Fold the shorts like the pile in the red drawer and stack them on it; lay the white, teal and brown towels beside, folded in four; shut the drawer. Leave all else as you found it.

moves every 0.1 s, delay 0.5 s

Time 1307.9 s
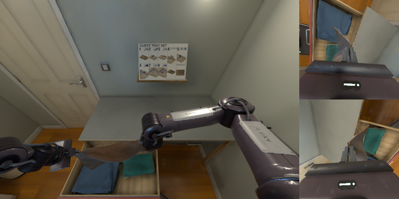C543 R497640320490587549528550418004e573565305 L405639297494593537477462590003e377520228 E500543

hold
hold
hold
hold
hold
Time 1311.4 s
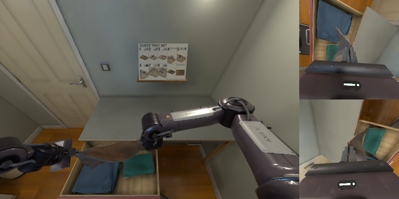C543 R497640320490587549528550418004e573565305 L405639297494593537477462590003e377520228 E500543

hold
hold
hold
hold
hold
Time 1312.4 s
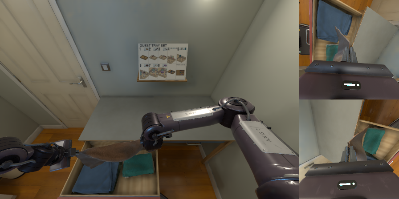C543 R497640320490587549528550418004e573565305 L405639297494593537477462590003e377520228 E500543

R524498508500504502500 L520498516504504500500
R524499507500504502500 L519499516505503501500
R524498507501505501500 L519499516505503501500
R523498507501505501500 L520499516504504500500
R523499507500504502500 L520499516504504500500
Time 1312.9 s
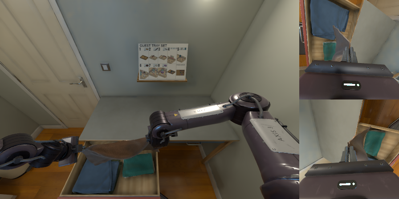C543 R506639323491586550522550417004e580560304 L412639303496591542481458589003e374526230 E500543

R524499507500504502500 L519499516505503500500
R524499505502504501500e519496487 L518499514504503500500
R523499504503503501500 L517498512503503500500
R522499504503503500500 L517499512503503501500
R522499503503503500500 L516499512503503501500
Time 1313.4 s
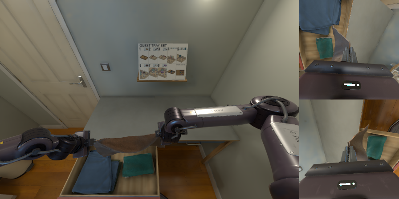C543 R518639328493586551514551415004e593558299 L422639313499587549487451586003e370542234 E500543

R522499502503503500500 L516499512503503500500
R523499503503503500500 L516499511503503500500
R522500503503503501500 L517499511503502500500
R522499503503503501500 L517499512503502501500
R522499503503503500500 L516499512503503501500
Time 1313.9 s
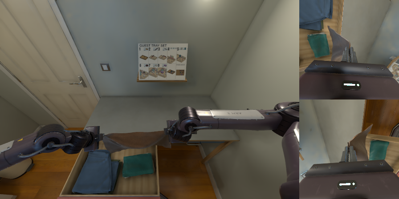C543 R530639331495584554508554416004e605557291 L431639321502584554492446584003e370560238 E500543

R522500503503503500500 L516499511503503500500
R522500503503502501500 L515499511503503500500
R520499503503502501500 L515499511503502500500
R513499501502502500500 L509498506502501500500
R504499499 L503499501
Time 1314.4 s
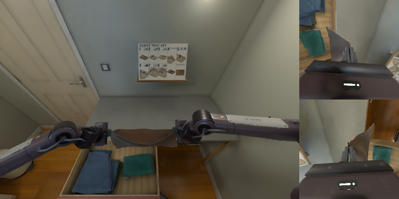C543 R542638333498581559504559419004e615557280 L440639329504581558496442581003e373575243 E500543

Re498496504
hold
hold
hold
hold
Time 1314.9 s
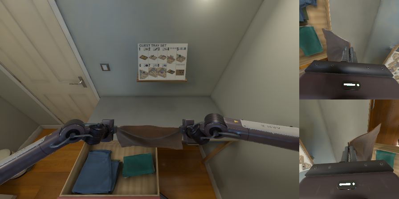C543 R551639335499579562500562421004e621557270 L446638334506579561499439579003e377583247 E500543

R500499499 L500498498
R499499500
R499499500500500500500 L499499499
hold
hold
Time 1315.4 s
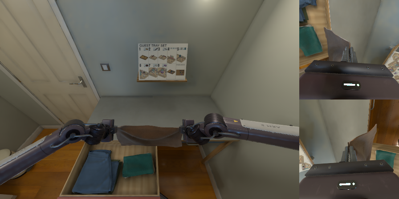C543 R551639335500579562500562421004e622556270 L446639334507579561499439579003e378583247 E500543

hold
hold
hold
hold
hold
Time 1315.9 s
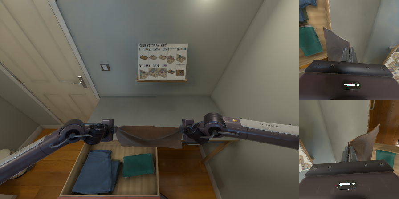C543 R551639335500579562501562421004e621556271 L446638334507579561499439579003e377583247 E500543

hold
hold
hold
hold
hold
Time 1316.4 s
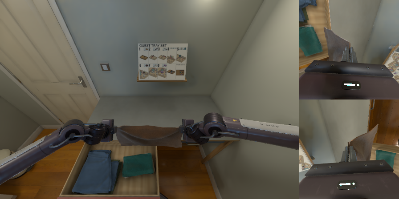C543 R551639335500579562501562421004e621556271 L446638334506579561499439579003e377583247 E500543

hold
hold
hold
hold
hold
hold
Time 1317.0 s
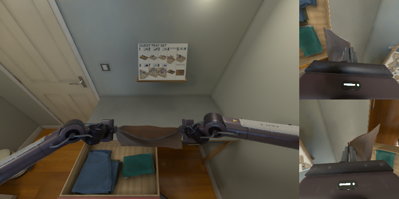C543 R551639335500579562501562421004e621556271 L446638334506579561499439579003e377583247 E500543

hold
hold
R500503499502500501500 L498501499502501500500
R500506499503499501500 L496503499503501500500
R499506498503499501500 L495504498503500500500
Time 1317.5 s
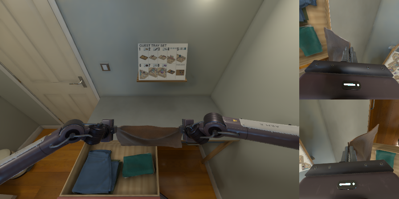C543 R551639335500579562501562421004e621556271 L446638334506579561499439579003e377583247 E500543

R499507498503500501500 L495504498503500500500
R499507499503500501500 L494503499503501500500
R499507499503499501500 L494503499503501499500
R500507499503499501500 L494504499504501499500
R500507499504499501500 L495504499504500500500
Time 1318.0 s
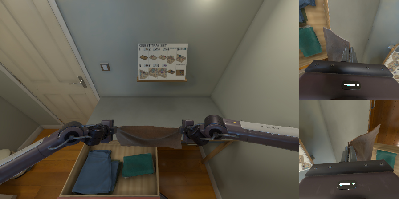C543 R551640335499578563501563422004e622557269 L445639334507577563500437578003e376581245 E500543

R500506500 L496503500503500500500
R501507500502500500500 L498504499502500500500
R501508499502500500500 L499505500502500500500
R501508499503500500500 L500506500502500500500
R500508500 L500505499502500500500
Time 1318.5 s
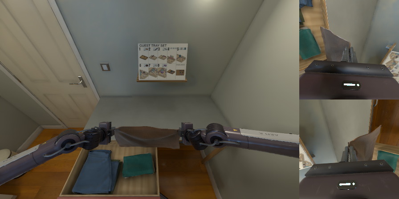C543 R550645335496575567501567425004e623559268 L442642334508574567500433574003e373576241 E500543

R500508500502500500500 L499505499502500500500
R501508499502500500500 L499505500502500500500
R501507500502500500500 L499504500502500500500
L500502499
R500500499
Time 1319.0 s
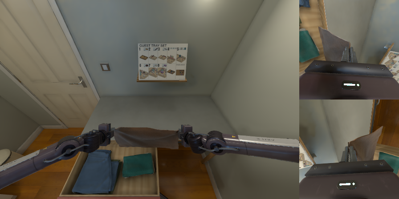C543 R551649336496571570501570429004e623561268 L441645335508571570500430571003e373576239 E500543

hold
hold
hold
hold
hold
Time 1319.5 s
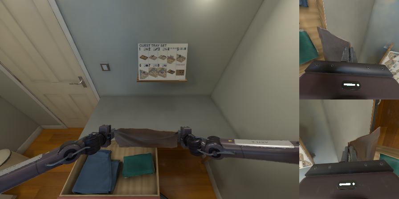C543 R551653336496570572501572430004e621562269 L441648335508569572500428570003e374577239 E500543

hold
hold
hold
hold
hold
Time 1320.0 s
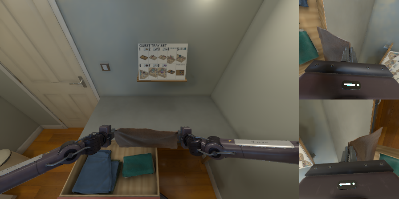C543 R551653336496570572501572430004e621562269 L441648335508569572500428570003e374577239 E500543

hold
hold
hold
hold
hold
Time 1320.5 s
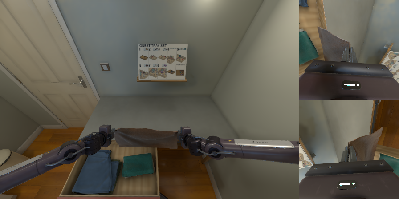C543 R551653336496570572501572430004e621562269 L441648335508569572500428570003e374577239 E500543

hold
hold
hold
hold
hold
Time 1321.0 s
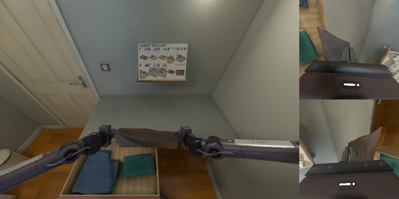C543 R551653336496570572501572430004e621562269 L441648335508569572500428570003e374577239 E500543

hold
hold
hold
R501500507 L500500508
R500500516 L500500517
R500500520 L500500521
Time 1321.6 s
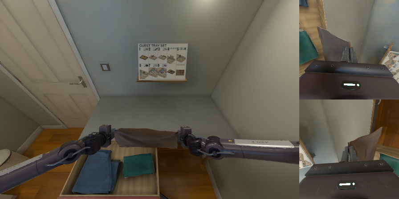C543 R551653336496570572501572430004e621562269 L441648335508569572500428570003e374577239 E500543

R501500520 L500500521
R500500518501500501500 L500499520
R500500518 L500499519
R500500518 L500499519
R501500518 L500499519
R500499519 L500499520
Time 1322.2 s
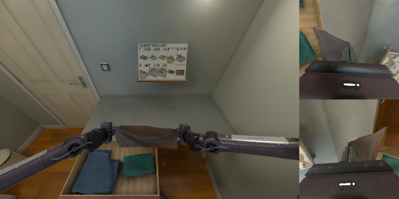C543 R551654342496570572501572430004e620563272 L440648342508569572500428570003e376581241 E500543

R500500519 L500500520
R500503518 L500503519501500500500
R500505517501500500500 L500505519
R500505516 L500506519
R501506516 L500507518501500501500
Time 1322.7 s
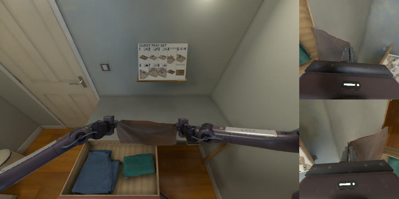C543 R551654353495569572500572431004e617564276 L440648353508569572500428570003e380588247 E500543

R500506516501500500500 L500507518
R500506517e488503512 L500506518501500500500
R500506517 L500506518
R500506517501500500500 L500507519501500500500
R500506516 L500507519
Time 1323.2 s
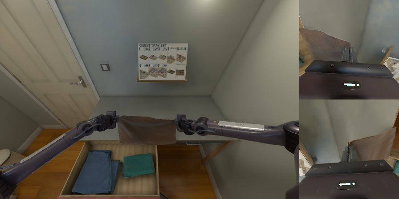C543 R551656364495569572500572431004e613566280 L440651365508569572499428569003e386594253 E500543

R501506516 L500506518502500500500
R500508514502500500500 L500509516
R500510513 L499512514
R500512512502500500500 L500512513502500500500
R500512512 L500513513
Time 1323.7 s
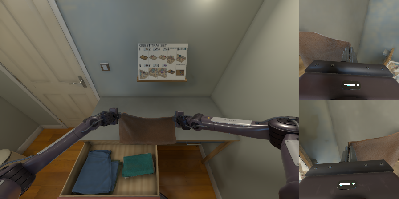C543 R550661374495569573500573431004e607568286 L440655376508568572500427569003e392598260 E500543

R500512511502500500500 L500513513502500500500
R501510512 L500512514502500500500
R500512512502500500500 L500513513502500500500
R500511513 L500512513
R500512511502500500500e480510508 L500512513502499500500
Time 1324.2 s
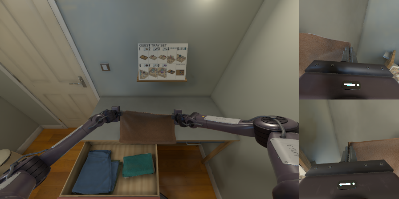C543 R550666383495567574500574433004e601573289 L440662386508567574500426567003e398601266 E500543

R501511511 L500513513
R500512508 L500516509
R500514503 L500517504
R500514500 L500518502
R501512500 L500518502
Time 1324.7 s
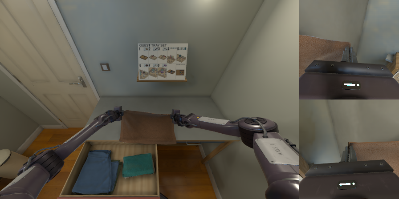C543 R550674390495565576500576435004e593579292 L440670394509565575500424565003e406603272 E500543

R501507499 L500510501
hold
hold
L500498497
R500498499
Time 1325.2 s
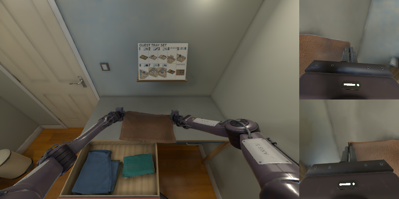C543 R550682394495564577500577436004e585584293 L440679399508564576499423564003e415604277 E500543

hold
hold
hold
hold
hold
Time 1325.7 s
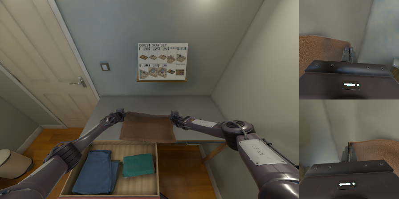C543 R550684394495564577500577436004e584586293 L440682400508564576499423564003e418604279 E500543

hold
hold
hold
hold
hold
hold
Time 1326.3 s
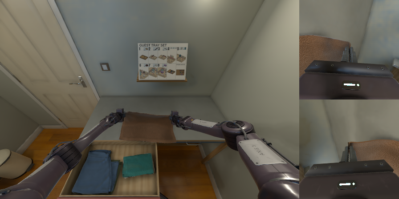C543 R550684394495564577500577436004e584586293 L440682400508564576499423564003e418604279 E500543

R500500492500501500500 L500497491
R500501485499501499500 L500496483499501500500
R500501482498500499500 L499496480498501500500
R500500482498500500500 L499495481498500500500
R500499483 L500496481
R500497484499500500500 L500496482499500500500
R500496484 L500496481
R500496484 L500495481
R500497483499500500500e506495499 L499495481500500500500
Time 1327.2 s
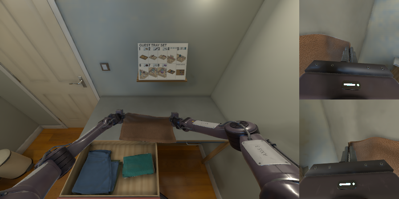C543 R550685390496566575501575434004e587585292 L440681394508566575500425566003e412605274 E500543

R499497483 L499496481
R500499483 L500499481499500500500
R500502481 L500502480
R500503481499500500500 L500504479
R500504481 L500505479
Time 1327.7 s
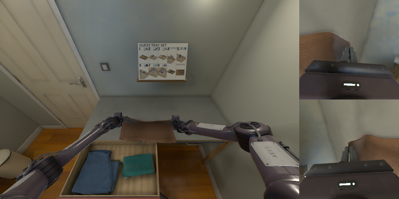C543 R550684381496567574500574433004e593582290 L440679384508567574500426567003e405606266 E500543

R500504482 L500504480499500500500
R500504482500500500500 L499505479
R500506484 L500507481
R500509485e498503500 L500510483
R501511485 L500512484
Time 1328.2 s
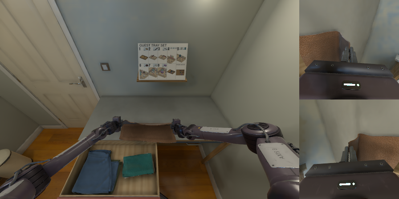C543 R550684372496569573500573431004e598581288 L439680374508568573500427568003e399605259 E500543

R500510486 L500512484e499500497
R500510486 L500511484
R500510487 L500511485
R500511488 L500513486
R500511489 L500514489
